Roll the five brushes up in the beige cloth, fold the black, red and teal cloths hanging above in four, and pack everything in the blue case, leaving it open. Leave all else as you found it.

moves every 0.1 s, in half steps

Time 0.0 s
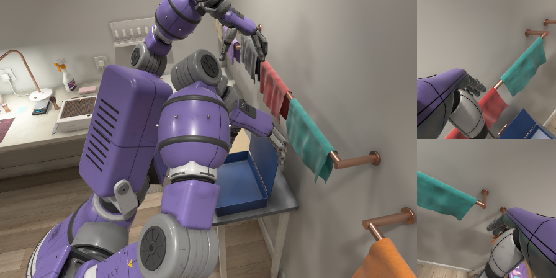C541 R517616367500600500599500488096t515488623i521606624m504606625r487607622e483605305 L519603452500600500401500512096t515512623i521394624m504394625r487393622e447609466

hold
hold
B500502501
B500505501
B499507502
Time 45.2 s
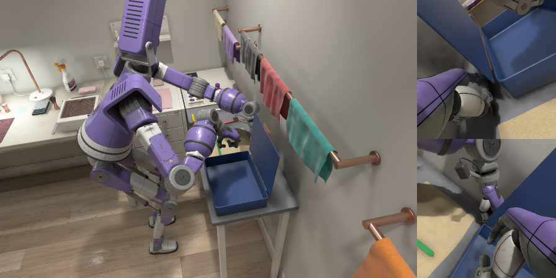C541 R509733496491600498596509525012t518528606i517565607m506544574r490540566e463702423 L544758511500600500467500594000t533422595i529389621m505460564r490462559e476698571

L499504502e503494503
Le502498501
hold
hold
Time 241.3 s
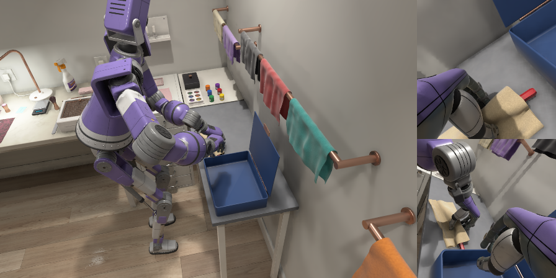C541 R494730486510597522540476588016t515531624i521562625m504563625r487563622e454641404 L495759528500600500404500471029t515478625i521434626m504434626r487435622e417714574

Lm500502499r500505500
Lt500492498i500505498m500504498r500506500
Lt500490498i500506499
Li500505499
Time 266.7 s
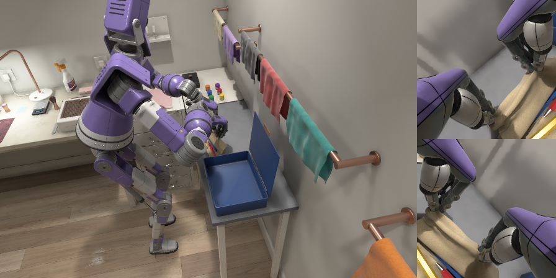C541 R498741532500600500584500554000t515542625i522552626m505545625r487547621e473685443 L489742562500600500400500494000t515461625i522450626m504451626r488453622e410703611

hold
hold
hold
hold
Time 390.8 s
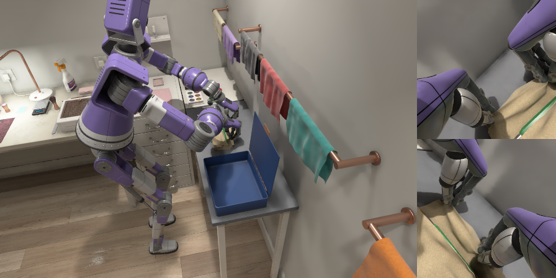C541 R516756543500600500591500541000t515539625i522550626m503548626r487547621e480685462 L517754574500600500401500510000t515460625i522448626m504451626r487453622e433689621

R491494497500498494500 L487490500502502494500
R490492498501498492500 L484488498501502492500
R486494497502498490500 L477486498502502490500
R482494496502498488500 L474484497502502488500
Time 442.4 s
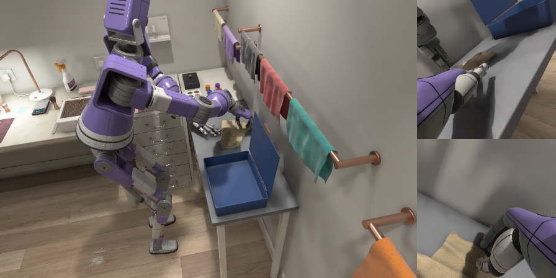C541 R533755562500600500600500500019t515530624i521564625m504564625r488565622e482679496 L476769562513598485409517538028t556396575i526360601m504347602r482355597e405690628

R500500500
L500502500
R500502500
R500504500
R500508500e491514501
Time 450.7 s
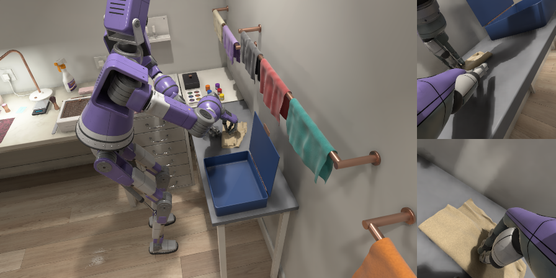C541 R512756556489599498599511506000t513541624i521550625m504550625r488551622e481685483 L474770562512598485410517541028t556396575i526360601m504347602r482355597e404689629

Rt502509498i500497499m500495500r500496500 L496500501
Rt502512497i499496498m500494499
hold
hold
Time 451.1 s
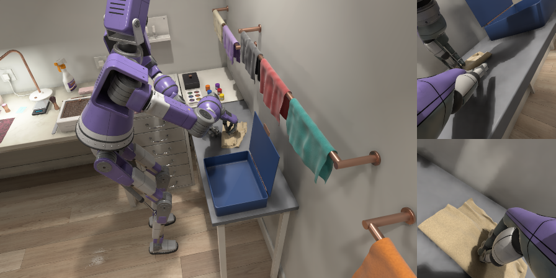C541 R512757556489599498599511506000t513541625i521548625m504548625r488547622e480685483 L473770562512598485411517541028t556396575i526360601m504347602r482355597e404688629

hold
R498500499i499496499
R494500500
R489500500t503512496
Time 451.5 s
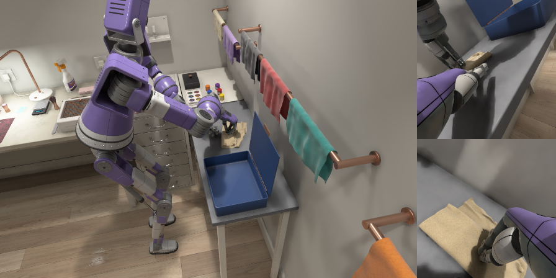C541 R512757556489599498599511506000t513542625i521549625m503548626r488547622e480685483 L473770562512598485411517541028t556396575i526360601m504347602r482355597e404688629

R487500500
R487500502
R484502503t503511497i500494498e501498503
R484500503
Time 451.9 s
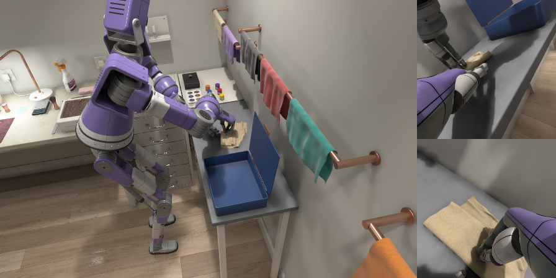C541 R509757556490599498599511506000t513542625i521549625m503548626r488547622e480686483 L473770562512598485411517541028t556396575i526360601m504347602r482355597e404688629

R485500501
R485502501
R485502501
R487500502
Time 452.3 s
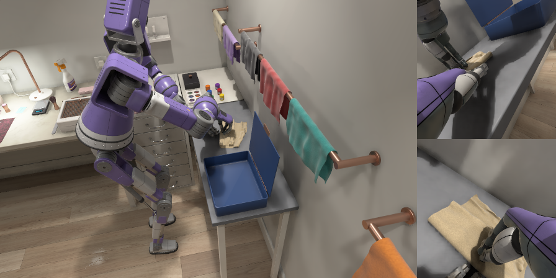C541 R506757556489599498599511506000t513542625i521549625m503548626r488547622e480686482 L473770562512598485411517541028t556396575i526360601m504347602r482355597e404688629

R492500499
hold
hold
hold
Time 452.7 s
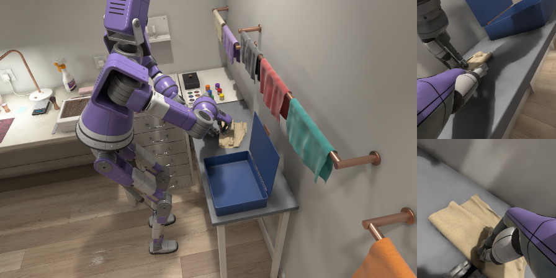C541 R505757556489599498599511506000t513542625i521549625m503548626r488547622e480686482 L473770562512598485411517541028t556396575i526360601m504347602r482355597e404688629

R499498502
R499494502t502506498i499499499m500500499r499503500
R500488500t502495499i500509501m500510500r499512501
R503482499t502485499i500517500m500514500r500515500
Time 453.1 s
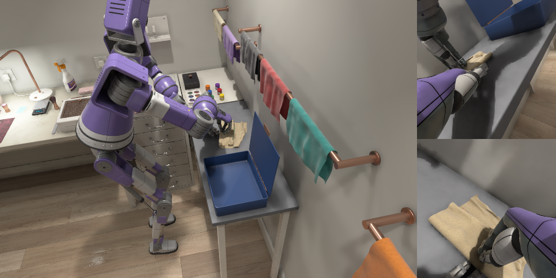C541 R505755556489599498599511506000t514540624i521552626m503554625r487555622e480686482 L473770562512598485411517541028t556396575i526360601m504347602r482355597e404688629

R511478500501502498500t502484500i501517500m500516500r500517500
R522476499i500513499m501511500r500511499
R537476498499504497500t500495500
R549478499499504496500
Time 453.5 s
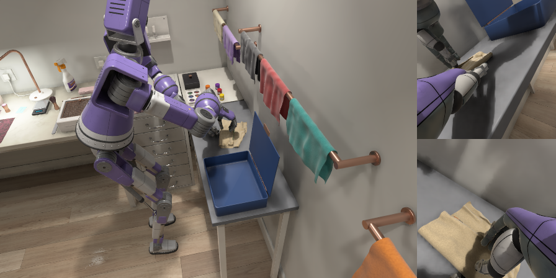C541 R510750556491600498600509504027t515526625i521568626m504568626r487568621e481684482 L473770562512598485411517541028t556396575i526360601m504347602r482355597e404688629

R556480499500504494500e514480507
R560484498500506494500e514480507
R561492496500508494500e509484512
R558500498503508492500e503492514
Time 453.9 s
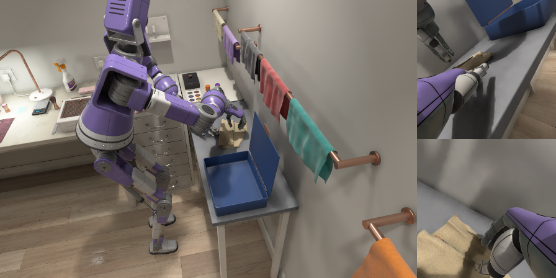C541 R521748556494600499600506500028t515526624i521569626m504568626r487569621e484680484 L473770562512598485411517541028t556396575i526360601m504347602r482355597e404688629

R549508499501506492500
R541514498500506494500
R530510500502504494500
R519506500501504496500
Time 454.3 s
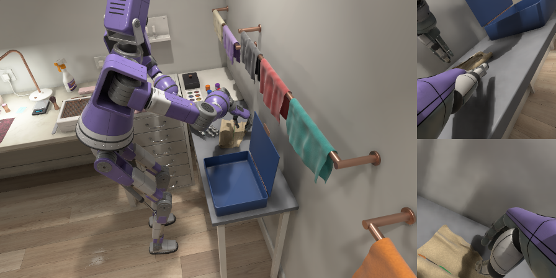C541 R531750555499600500600501496028t515526624i521569626m504568626r487569621e484680487 L473770562512598485411517541028t556396575i526360601m504347602r482355597e404688629

R508504501
hold
hold
hold
R497506501
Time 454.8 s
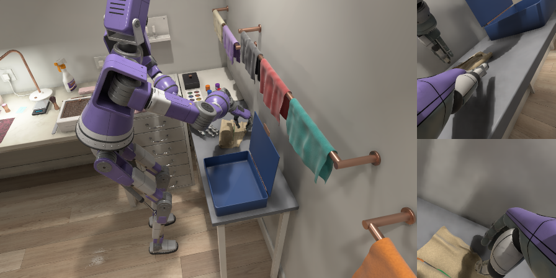C541 R531750555500600500600500495028t515526624i521569626m504568626r487569621e483680487 L473770562512598485411517541028t556396575i526360601m504347602r482355597e404688629

R495514502500502500500
R494524506500504500500
R493530508501506498500
R491532507501506498500
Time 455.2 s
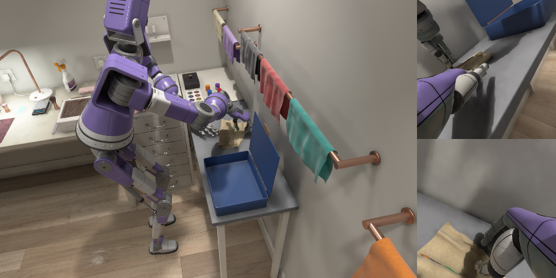C541 R530755557500600500600500492028t515526624i521569626m504568626r487569621e481682490 L473770562512598485411517541028t556396575i526360601m504347602r482355597e404688629

R492530505500506500500
R497524503
R499518502
R500512500
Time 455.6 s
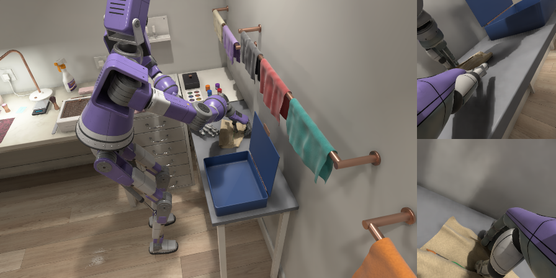C541 R529760557500600500599500490028t515526624i521568626m504568626r487569621e479684493 L473770562512598485411517541028t556396575i526360601m504347602r482355597e404688629

R500508500
Ri500500499
hold
Rm499501500
hold
Rt500502500i500499500m500498500r500497500
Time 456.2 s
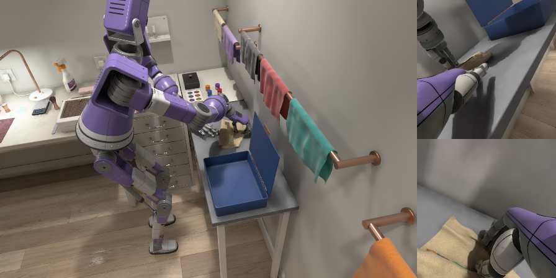C541 R529760557500600500599500490027t515526624i521568625m504568625r487569621e478684494 L473770562512598485411517541028t556396575i526360601m504347602r482355597e404688629

Rt500505500i500497500m500496500r500495500
Rm500496500
Rt500505500i500497500m500496500r500495500
Rt500505500i500497501m500496501r500495500
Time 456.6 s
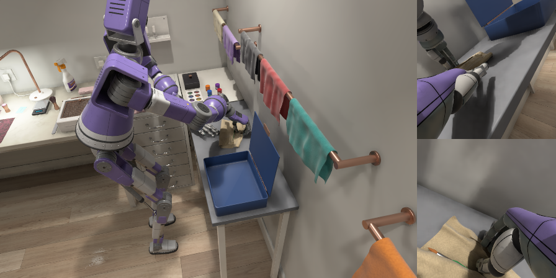C541 R529760557500600500600500490020t514529625i521565625m504563625r487562622e478684494 L473770562512598485411517541028t556396575i526360601m504347602r482355597e404688629

Ri500497501m500496501r500495500
Rt501506500i500495500m500495500r500495500
Rt500505500i500494500m500495500r500495500
Rt500505500i500494500m500495500r500495500
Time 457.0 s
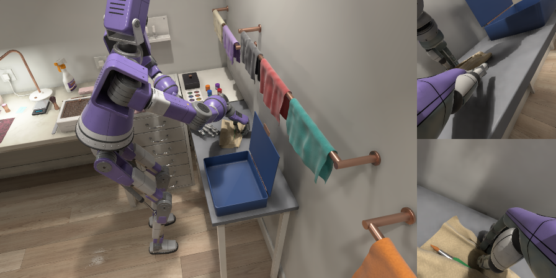C541 R529760557500600500599500490008t515534625i521558626m504556625r487556622e478684494 L473770562512598485411517541028t556396575i526360601m504347602r482355597e404688629

Rt500506500i500494500m500495500r500495500
Rt500507500i500494500m500495500r500495500
Rt501507499i500494500m500495500r501495500
Rt501509499i500494499m500495500r501495500
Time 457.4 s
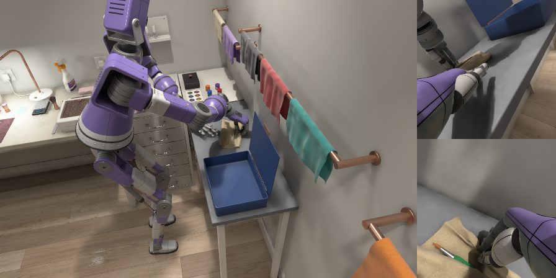C541 R529760558500600500600500490000t514538626i521552626m504550626r488549622e478684494 L473770562512598485411517541028t556396575i526360601m504347602r482355597e404688629

Rt501509499i500494499m500495500
Rt501506498i500496499m500498499
Rt501512496i499493498m501497498
Rt501517495i499491497m501495498
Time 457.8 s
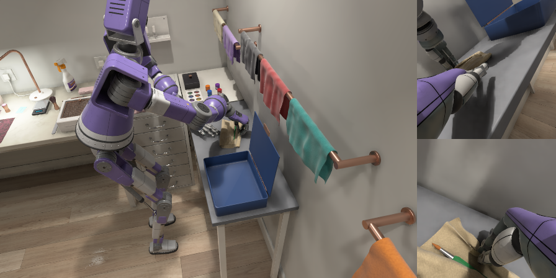C541 R529760558500600500600500490000t514538626i521550625m504549626r488547622e479684494 L473770562512598485411517541028t556396575i526360601m504347602r482355597e404688629

hold
hold
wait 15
R499504497
R497500497499498502500
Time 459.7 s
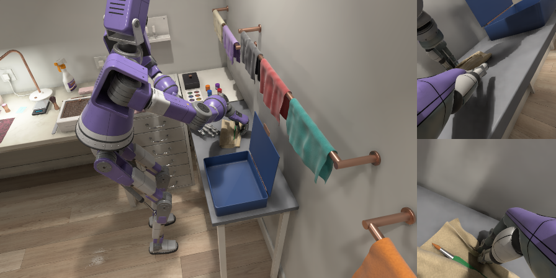C541 R529760557500600500600500490000t515539626i522550626m504549626r488547622e479684494 L473770562512598485411517541028t556396575i526360601m504347602r482355597e404688629

R494494498
R492486499499496504500
R492478499499496504500
R489476500499496504500e514486486
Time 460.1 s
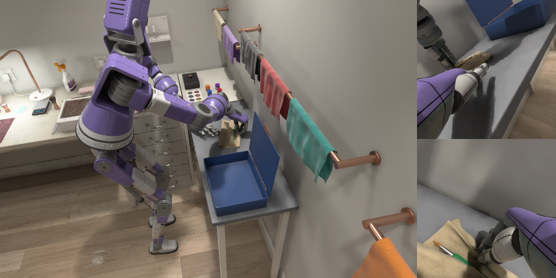C541 R528757557498600499600502492000t515539626i522550626m504549627r488547622e480684491 L473770562512598485411517541028t556396575i526360601m504347602r482355597e404688629

R485478501501496504500
R483480500500494506500
R483482500500494506500
R480484501500494506500
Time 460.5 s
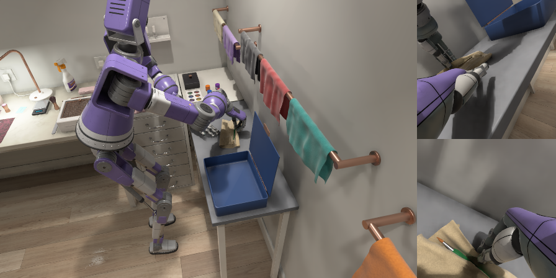C541 R524753557495600499600505496000t515539626i522550626m504549627r488547622e482682488 L473770562512598485411517541028t556396575i526360601m504347602r482355597e404688629

R478486501498494506500
R477488500497494508500
R477490500500494506500
R478492501500494506500
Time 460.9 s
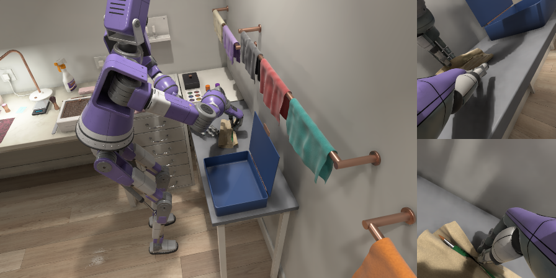C541 R520750557491600498600509500000t515539626i522550626m504549627r488547622e483681486 L473770562512598485411517541028t556396575i526360601m504347602r482355597e404688629

R483496500
R489498500499498504500
R494498500
hold
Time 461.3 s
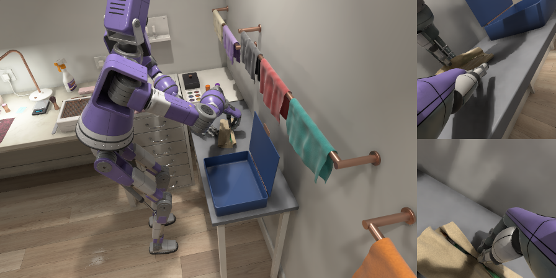C541 R517749557488599497599512502000t515539626i522550626m504549627r488547622e483682485 L473770562512598485411517541028t556396575i526360601m504347602r482355597e404688629

R500500500
hold
hold
hold
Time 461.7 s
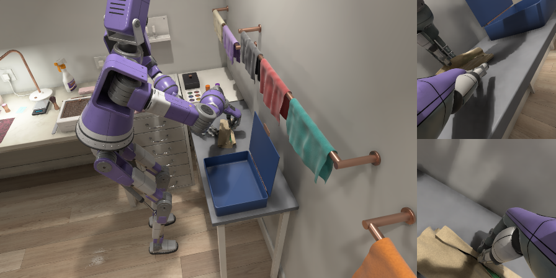C541 R517749557488599497599512502000t515539626i522550626m504549627r488547622e483682485 L473770562512598485411517541028t556396575i526360601m504347602r482355597e404688629

hold
hold
hold
hold
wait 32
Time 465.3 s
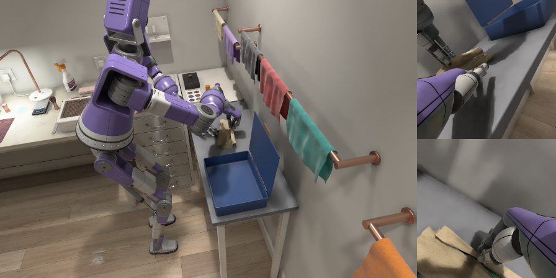C541 R517749557488599497599512502000t515539626i522550626m504549627r488547622e483682485 L473770562512598485411517541028t556396575i526360601m504347602r482355597e404688629

L497496503
L496490505
L491480512
L489470517499500502500
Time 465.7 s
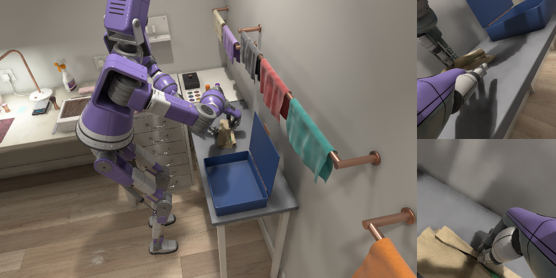C541 R517749557488599497599512502000t515539626i522550626m504549627r488547622e483682485 L472767564512598485411517541028t556396575i526360601m504347602r482355597e403687630

L492458529503496503500e503456533
L497450537506494506500
L501446545508492507500
L503442550509490510500
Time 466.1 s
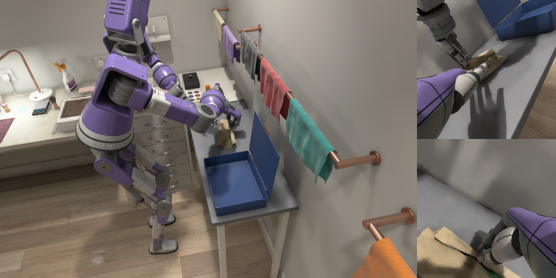C541 R517749557488599497599512502000t515539626i522550626m504549627r488547622e483682485 L471757572509599490408512538028t556396575i526360601m504347602r482355597e404677637

L504442553509488510500
L507440551509488510500
L508444550509488510500
L505450544509490510500
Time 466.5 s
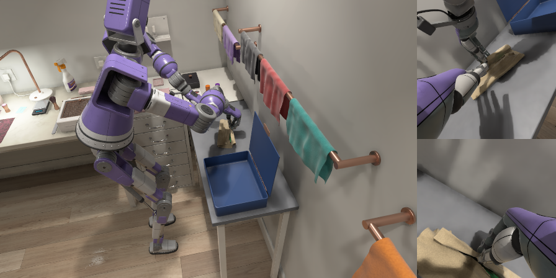C541 R517749557488599497599512502000t515539626i522550626m504549627r488547622e483682485 L472745582502600497405503530028t556396575i526360601m504347602r482355597e404665643

L503464533508494507500
L503476522505496504500
L501490509
hold
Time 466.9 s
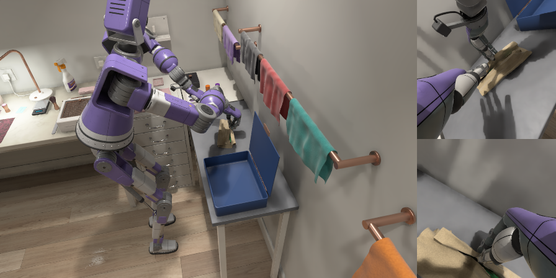C541 R517749557488599497599512502000t515539626i522550626m504549627r488547622e483682485 L472741586500600500404500528028t556396575i526360601m504347602r482355597e404660645

L500500500
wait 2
Lt510506502i499502501m500502502
Lt522528517i497513511m500513511r501505505
Lt516558536i496524518m500527519r503515513
Lt484581545i497524515m500535517r504527519
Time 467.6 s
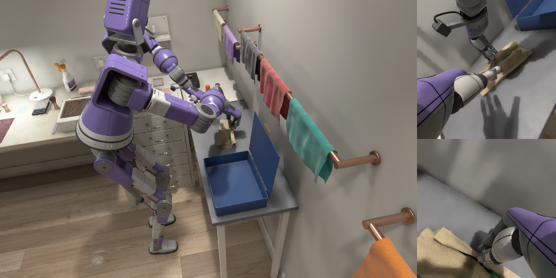C541 R517749557488599497599512502000t515539626i522550626m504549627r488547622e483682485 L472741586500600500404500528034t573413585i524371611m504356610r483358601e404660645

Lt439588531i498519510m500529512r504526515
Lt444559512m500519504r503521510
Lt469530498i499503501r501512505
Lt489509497
